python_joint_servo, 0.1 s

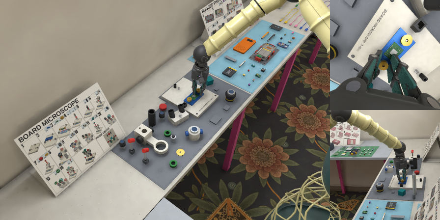R joints 131 42 16 98 -57 -48 -62, 744 -442 57, 0 1 -100, 100 -9 0, 25. Torso joints 579. Camera 677 794 1204, 13 -67 -73, -98 -20 0
arm.servo_j([2.283, 0.736, 0.284, 1.707, -0.996, -0.841, -1.086])
arm.gripper.move(0.025)
torso.move(0.579)

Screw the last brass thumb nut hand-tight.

arm.servo_j([2.297, 0.663, 0.207, 1.694, -0.899, -0.781, -0.647])
arm.gripper.move(0.015)
